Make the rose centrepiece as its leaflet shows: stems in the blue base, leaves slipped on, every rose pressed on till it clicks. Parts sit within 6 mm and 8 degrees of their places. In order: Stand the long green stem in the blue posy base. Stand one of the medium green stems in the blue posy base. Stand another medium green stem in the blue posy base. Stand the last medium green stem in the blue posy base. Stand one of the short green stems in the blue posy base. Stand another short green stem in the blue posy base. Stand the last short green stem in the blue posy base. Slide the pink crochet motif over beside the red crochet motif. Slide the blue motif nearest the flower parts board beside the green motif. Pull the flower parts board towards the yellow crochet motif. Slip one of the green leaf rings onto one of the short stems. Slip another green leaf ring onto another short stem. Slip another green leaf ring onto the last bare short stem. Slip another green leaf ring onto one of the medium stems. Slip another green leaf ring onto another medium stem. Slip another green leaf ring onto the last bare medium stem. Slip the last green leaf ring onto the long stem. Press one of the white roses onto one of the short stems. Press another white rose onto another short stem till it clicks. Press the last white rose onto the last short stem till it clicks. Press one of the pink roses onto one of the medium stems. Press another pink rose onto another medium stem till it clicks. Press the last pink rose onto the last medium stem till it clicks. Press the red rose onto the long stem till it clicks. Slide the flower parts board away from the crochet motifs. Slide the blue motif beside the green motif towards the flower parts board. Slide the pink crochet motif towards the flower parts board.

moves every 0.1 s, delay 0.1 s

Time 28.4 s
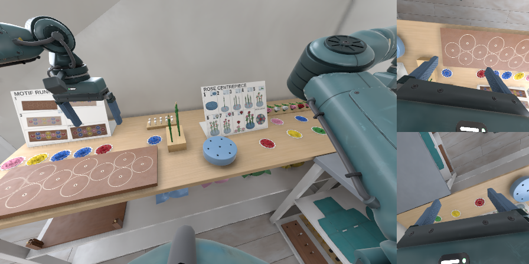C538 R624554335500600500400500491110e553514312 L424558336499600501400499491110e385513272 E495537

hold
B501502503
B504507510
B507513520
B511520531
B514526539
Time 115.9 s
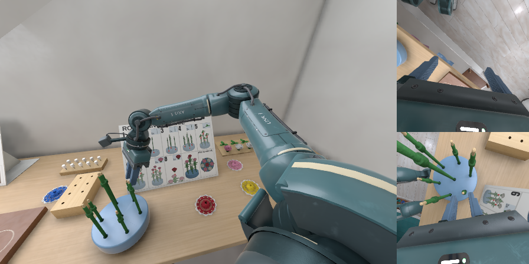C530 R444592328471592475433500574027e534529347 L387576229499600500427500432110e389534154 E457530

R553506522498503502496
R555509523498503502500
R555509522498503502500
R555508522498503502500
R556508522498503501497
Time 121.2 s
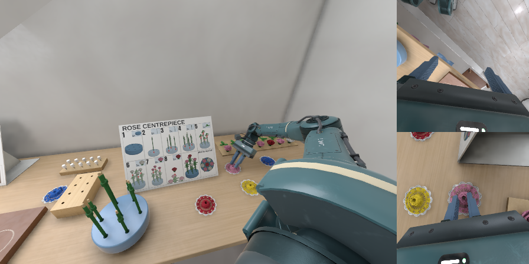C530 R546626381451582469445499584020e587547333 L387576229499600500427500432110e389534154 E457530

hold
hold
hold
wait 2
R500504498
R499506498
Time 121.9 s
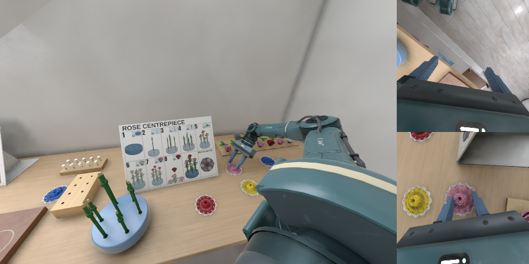C530 R546626381451582470446498584042e587547333 L387576229499600500427500432110e389534154 E457530

R498509498499500499500
R498511497
R498512497
R498512497500500500473
hold
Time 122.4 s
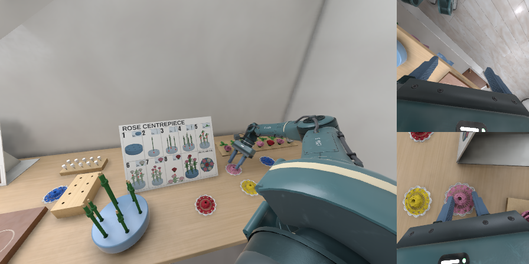C530 R546627382452582469446500584042e586548334 L387576229499600500427500432110e389534155 E457530

hold
hold
hold
hold
hold
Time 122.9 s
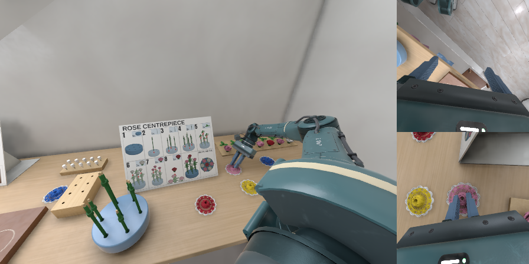C530 R546627381452582468445500584017e586548334 L387576229499600500427500432110e389534155 E457530

hold
R497507501
R499502500501500500504
R499497500
R499494500501500500533
R500493500
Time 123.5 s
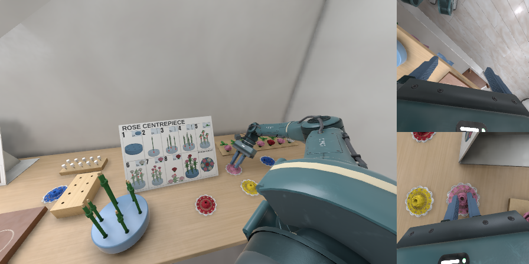C530 R546625380452582469445500584029e588547331 L387576229499600500427500432110e389534154 E457530

R501495500501501500523
R500498500
R499499500500500500500
hold
R500500500
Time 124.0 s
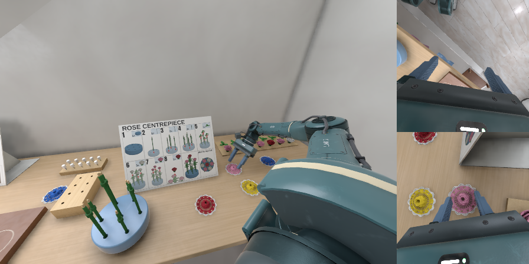C530 R546624380452582469446499584052e589547331 L387576229499600500427500432110e389534154 E457530

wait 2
R500503499500500500497
R499505497
R499508497
R500510498
R500510499
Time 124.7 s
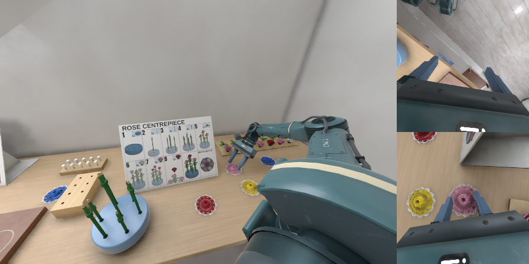C530 R546626379452582469446499584049e588547331 L387576229499600500427500432110e389534154 E457530

R500508500
R500506500
hold
R500502500
R500502500500500500466
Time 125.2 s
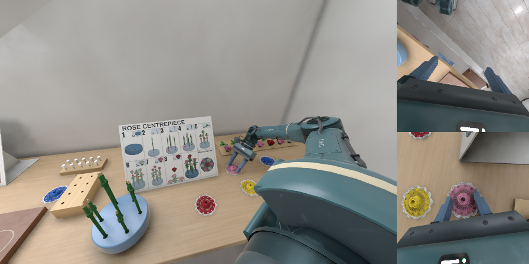C530 R546629379452582469446499584049e587548332 L387576229499600500427500432110e389534154 E457530

hold
hold
hold
hold
hold
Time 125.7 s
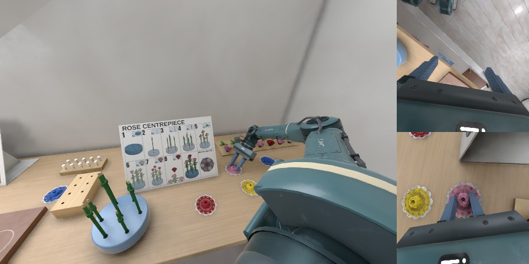C530 R546629379452582469446500584030e587548332 L387576229499600500427500432110e389534154 E457530

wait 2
R497500494
R494498488
R490496479
R487495472
R485496466
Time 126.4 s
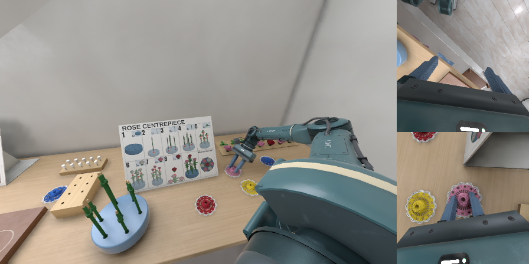C530 R543628372452582470446499584030e594547326 L387576229499600500427500432110e389534154 E457530

R485498463
R486499461
R489500461e515502479
R492502463e514503480
R494503465
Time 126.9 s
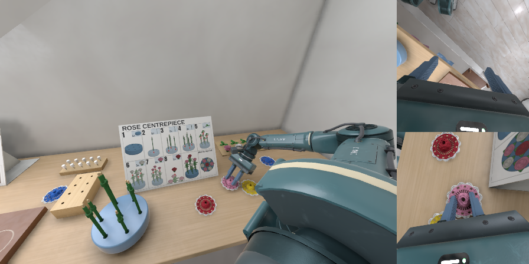C530 R536627352452582470446499584030e603547315 L387576229499600500427500432110e389534154 E457530

R496503470
R497503477
R498503485
R499503490
R500503494
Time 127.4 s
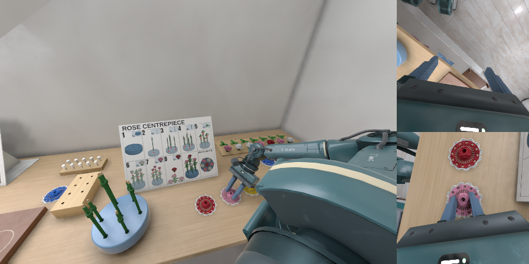C530 R534629339452582470446499584030e606547310 L387576229499600500427500432110e389534154 E457530

R500504495
hold
hold
hold
R500504498500500500510
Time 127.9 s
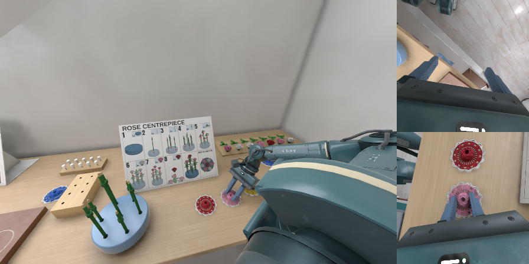C530 R534629338452582470446499584030e607547310 L387576229499600500427500432110e389534154 E457530

R500504498500500500507
hold
hold
R501500498500500500513
R501492498
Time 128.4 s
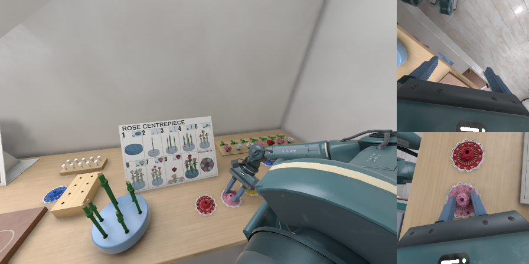C530 R534629338452582469446499584038e607547309 L387576229499600500427500432110e389534154 E457530

R501479500
R502466502500501499500
R512465510501505498500
R529473524502513496500e510500477
R541481535502519496500e508503479
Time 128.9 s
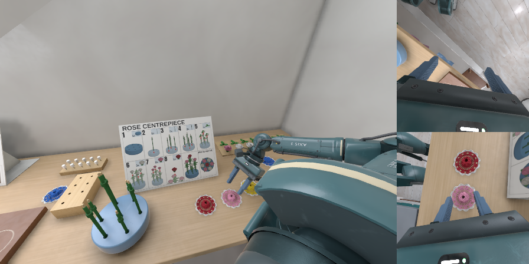C530 R540614343452584476454499589050e611546301 L387576229499600500427500432110e389534154 E457530

R546486539502520496500e506501484
R546489540501521495500e503498492
R546492540501521495500e501497498
R547495540501521495500e499498502
R547499541500521495500e498499507
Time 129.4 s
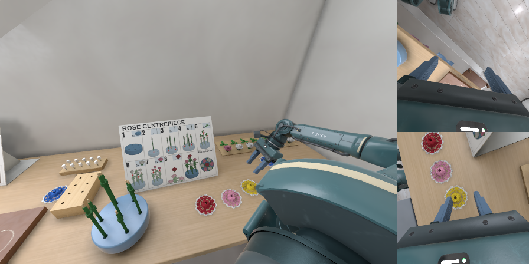C530 R565609364454589496491500600050e612545296 L387576229499600500427500432110e389534154 E457530

R546503541500522495500e495499513
R546508541500522495500e494499517
R544511539500520495500e492500521
R541515536499518495500e489502524
R535515531499516495500e488503524 Le500500500
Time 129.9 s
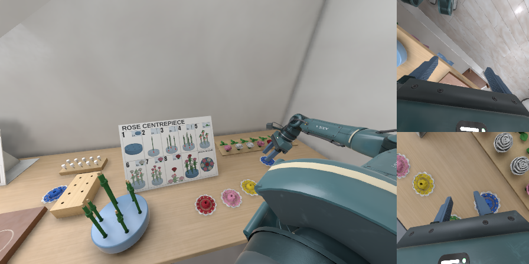C530 R589612385463592511529500596050e608545306 L387575229499600500427500432110e389533154 E457530

R527512525499513496500
R519509518500509497500
R513507512500506498500
R509504508500504499500
R505503505500503499500
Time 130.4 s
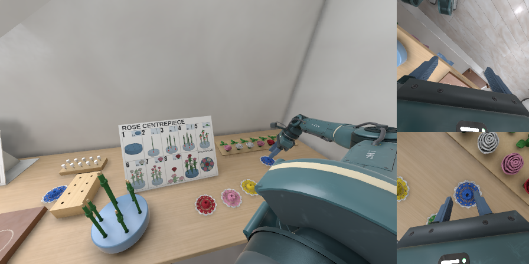C530 R599617394469594515544500590050e603546314 L387575229499600500427500432110e389533154 E457530

R502502503
hold
hold
R500500500
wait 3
R499504500
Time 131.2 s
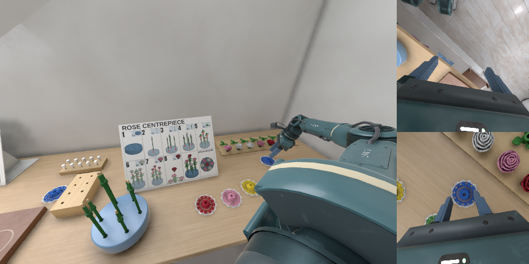C530 R600617395470594516545500589050e603546315 L387575229499600500427500432110e389533154 E457530

R498508501
R498513501
R498517501
R499519501
R499518501
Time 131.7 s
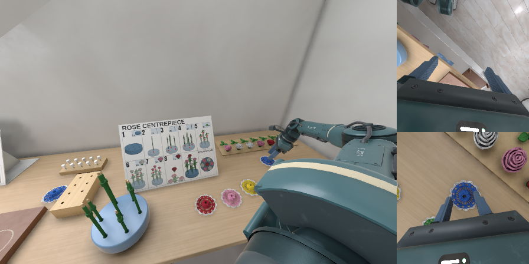C530 R599624395469594516545500589050e601547318 L387575229499600500427500432110e389533154 E457530

R500514500
R500510500
R500506500
R500504500
hold
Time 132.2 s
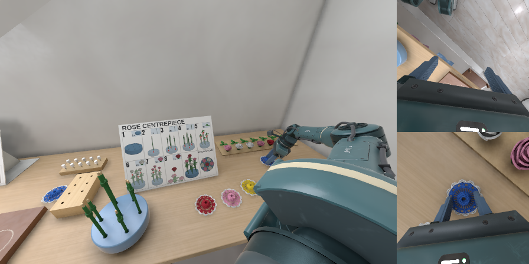C530 R599629395469594516545500589050e599547320 L387575229499600500427500432110e389533154 E457530

hold
R500502500500500500465
hold
hold
hold
